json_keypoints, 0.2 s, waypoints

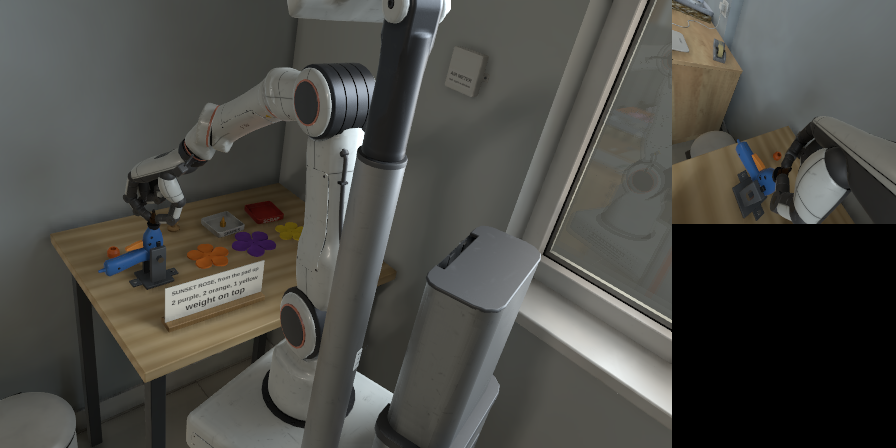R 582 -89 157, 0 0 -100, 96 27 0, 1, tips 25 50 154, 26 81 156, 9 64 89, -14 61 80, -31 59 72. Base. Camera -293 641 859, 42 -75 -50, -81 -56 16
{"arm": {"points": [581.3, -89.6, 276.8, 571.3, -92.2, 156.8, 591.7, -86.4, 156.9], "thumb": [25.0, 50.1, 153.6], "index": [26.2, 81.4, 156.0], "middle": [9.2, 63.9, 88.5], "ring": [-14.1, 61.4, 79.7], "little": [-31.0, 59.5, 72.1]}, "base": [0.0, 0.0, 0.000]}

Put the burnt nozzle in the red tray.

{"arm": {"points": [582.4, -89.7, 276.1, 573.5, -93.1, 156.0, 591.0, -82.6, 156.2], "thumb": [27.0, 59.3, 150.1], "index": [28.1, 70.6, 150.1], "middle": [9.2, 63.1, 89.0], "ring": [-14.2, 61.8, 79.4], "little": [-30.4, 59.5, 72.1]}, "base": [-0.1, 0.2, 0.000]}
